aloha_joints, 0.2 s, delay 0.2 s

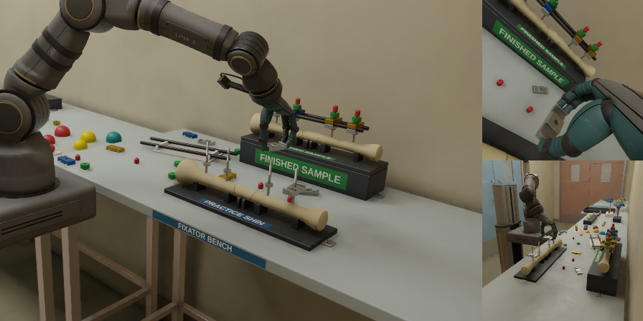R joints 50 29 -13 79 43 53 -69, 402 -405 156, 1 0 -100, 98 -20 1, 48, tips 13 8 104, 20 69 105, 5 68 105. Torso joints 528. Base. Camera -409 -929 423, 76 57 -31, 62 -78 7
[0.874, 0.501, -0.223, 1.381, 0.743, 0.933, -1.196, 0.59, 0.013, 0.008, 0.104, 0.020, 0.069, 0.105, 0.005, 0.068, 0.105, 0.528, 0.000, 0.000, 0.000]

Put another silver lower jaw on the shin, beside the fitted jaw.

[1.030, 0.586, -0.191, 1.258, 0.775, 1.153, -1.446, 0.41, 0.014, 0.019, 0.104, 0.019, 0.063, 0.104, 0.005, 0.062, 0.104, 0.528, 0.000, 0.000, 0.000]
